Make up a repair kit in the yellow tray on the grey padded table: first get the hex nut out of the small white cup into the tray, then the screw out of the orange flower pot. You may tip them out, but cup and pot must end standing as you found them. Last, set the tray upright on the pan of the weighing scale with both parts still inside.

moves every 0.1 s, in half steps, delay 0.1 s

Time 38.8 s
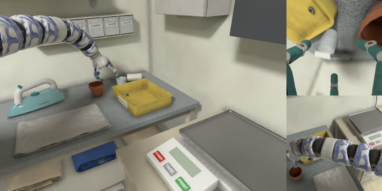C527 R446595508532583544420499560103t500440646i551530646m448530646e403521414

R466488477515538530500
R466492475515538530500
R466494475515538530500
R466498475513538529500
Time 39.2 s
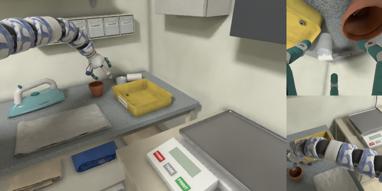C527 R439593504528585546438479576104t500440646i551530646m448530646e399522409

R466500477513538531500
R468500475515538532500
R466500477515538532500
R466500475515540530500
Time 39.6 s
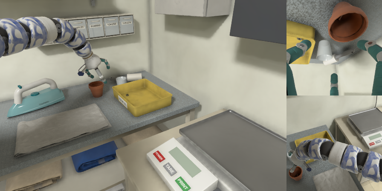C527 R434594501523585547460464584104t500440646i551530646m448530646e396522405

R466500477513538529500
R476500480512532523500
R483498484508522517500
R489496491507514511500
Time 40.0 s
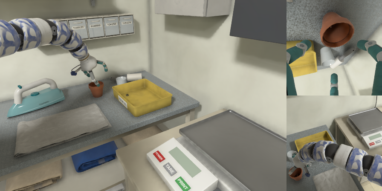C527 R429594498519585549482454587104t500440646i551530646m448530646e393522400

R493496493505512509500
R493496493505510509500
R489498493503510508500e508626483
R487498493505508507500e534680477
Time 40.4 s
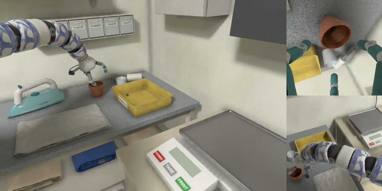C527 R428594496518584550494450586104t500440646i551530646m448530646e392523399

R485500491505508507500e543692474
R467488491507508511500e555678469
R445488487509510515500e562666464
R427496481510512519500e568656460
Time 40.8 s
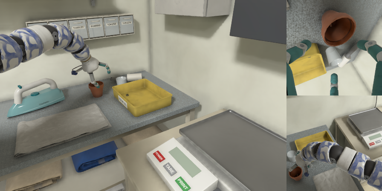C527 R433595496519584550503448585104t500440646i551530646m448530646e394533398

R416508474510514521500e568644456
R412514472510516525500e574628457
R416518470508514523500e566606460
R425524469e553584467
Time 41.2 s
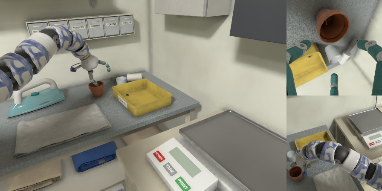C527 R431591496519582554513444582104t500440646i551530646m448530646e399545395

hold
R462520480
hold
hold
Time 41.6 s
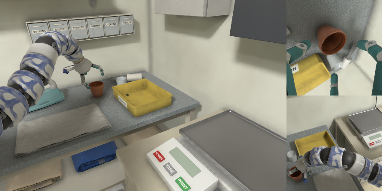C527 R423594493515582555520443580104t500440646i552530646m448530646e406556391

hold
hold
R498500500
R501514508e505514515
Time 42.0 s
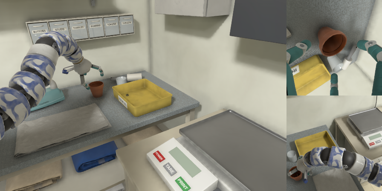C527 R422595493514583554521444580104t500440646i552530646m448530646e406556391

R504532520e512530525
R507552531500502500500e515546534
R509564537e507546537
R507566535e499540530
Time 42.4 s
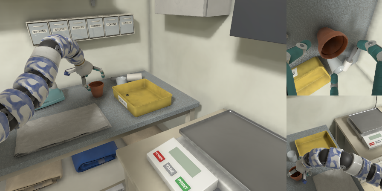C527 R423599495514583554521444580104t500440646i552530646m448530646e408559394

R505560529t500504500i499499500m501499500
R504548516t500508500i493496500m507496500
R503536510t500504500i496498500m504498500
R500518504t500505500i493496500m507496500
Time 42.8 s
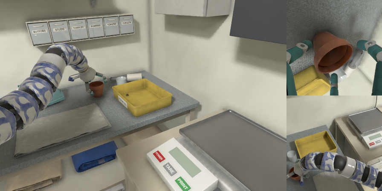C527 R424610501515583554521444580099t500444646i550529646m450529646e407565398

R498506502t500499500i500500501m500500501
Rt500501500i495497500m505497500
R498498498t500501500i495497500m505497500
Rt500504500i496497500m504498500
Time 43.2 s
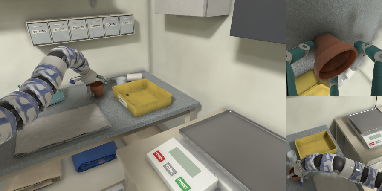C527 R424612502515583554521444580090t500446646i546526647m454526647e407566398

Rt500505500i496497500m504498500
Rt500505500i500500501m501500500
Rt500503500i496498500m504497500
Rt500507499i488493498m511493498
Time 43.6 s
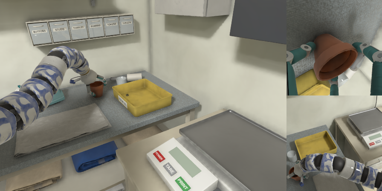C527 R425612502515583554521444580083t500450647i543525647m458525647e407566398

Rt500512499i481489496m518489497
Rt500513498i481489496m518490496
Ri482490496
hold
Rm518492497
hold
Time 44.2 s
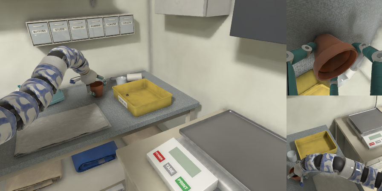C527 R425612502515583554521444580079t500451646i541523646m460522646e407566398

hold
R498478500
R498456500
R498428500
R500408498i481491496m517495497
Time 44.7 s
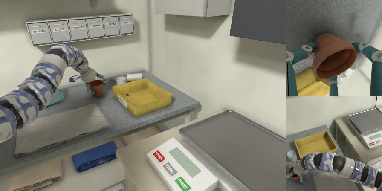C527 R424609502515583554521444580077t500452646i541523646m460521646e407565398

R506402497504498502500
R519408494507498507500
R539428492515496511500e572490481
R557450489523494516500e614524465
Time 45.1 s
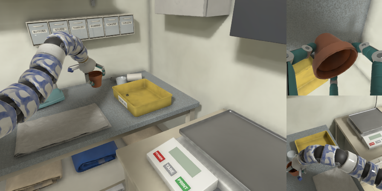C527 R426594501513582556522443579077t500452646i541523646m460521646e408557399

R572476485530492523500i482492497m518496497e650554446
R586496480534490527500
R593510477537490530500
R597514473539488532500
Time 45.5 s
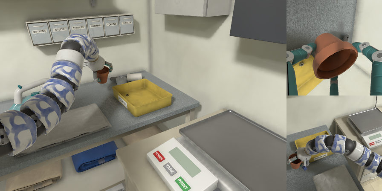C527 R437590500501573569526434570078t500452646i542523647m461522646e429563392

R599516473541488532500
R599514475543488532500
R601516475541490532500
R599514477541490530500
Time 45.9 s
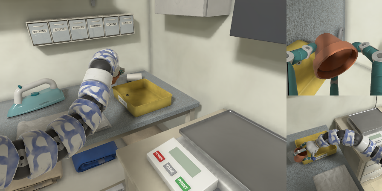C527 R451592497487558580533426559078t500453646i542523647m461522646e453576379

R597512477539492530500i480492496m518495497
R592514479540492528500
R590514480538492528500
R586512482536492525500
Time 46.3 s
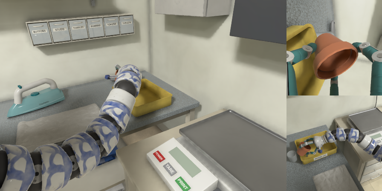C527 R468594494474534591544421542078t500453646i541523647m461523646e467590370

R578508483534492523500
R566504484528494521500
R547502488523496516500
R525498492
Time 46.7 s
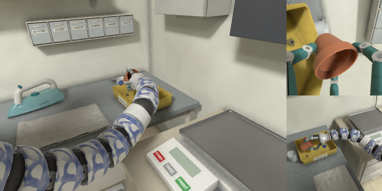C527 R480596492467513593554421530078t500453646i541524647m461523646e475600367

Rt500510499m519496496
hold
hold
hold
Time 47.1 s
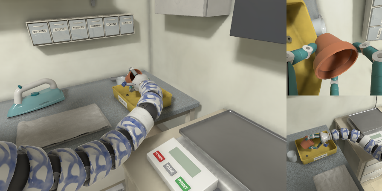C527 R483596491466508594556421527078t500453646i542524647m461523646e476602367

R498496498492502517500
R498496498486504537500
R498496498478506562500
R500498498472508580500
R500498498467508595500
